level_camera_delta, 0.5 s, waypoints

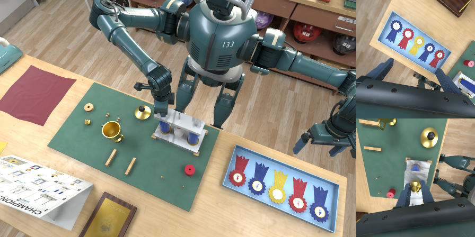R -54 758 412, 0 100 0, 6 0 100, 26. L 456 689 223, -2 98 -21, -100 -1 7, 110. Base. Camera 984, 1 90 45, 100 -1 0

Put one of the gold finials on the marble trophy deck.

R499501499500487500511 L500500500 B500500500
